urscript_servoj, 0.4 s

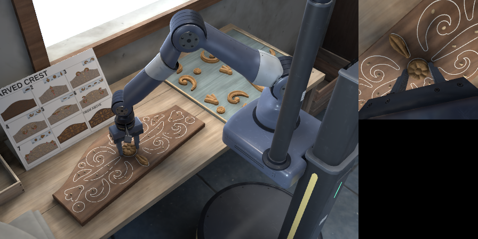R joints -51 65 72 0 44 -116, 389 410 42, 0 0 -100, 23 97 0, 54. Torso joints 572. Base. Camera -441 917 1136, 53 -48 -70, -67 -74 0
servoj([-0.8917, 1.1265, 1.2567, 0.0026, 0.7619, -2.0246])
rq_move(130)
set_torso([0.572])
set_base([0.000, 0.000, 0.0000])

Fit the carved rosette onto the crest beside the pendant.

servoj([-0.8884, 1.1306, 1.2552, 0.0141, 0.7594, -2.0366])
rq_move(107)
set_base([0.000, 0.000, -0.0001])
